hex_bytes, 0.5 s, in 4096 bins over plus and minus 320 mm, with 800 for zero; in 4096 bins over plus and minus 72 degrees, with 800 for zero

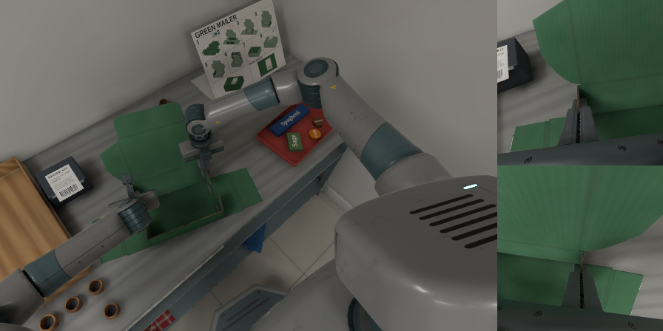R -83 912 524, 4 100 -8, 91 0 42, 2. L -302 910 427, -27 77 58, 91 0 42, 2. Base. Camera 961, 6 85 52, 100 -7 0

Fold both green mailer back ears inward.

7FC8F7800800800800FF47FE8F97FE800800800FFF800800800
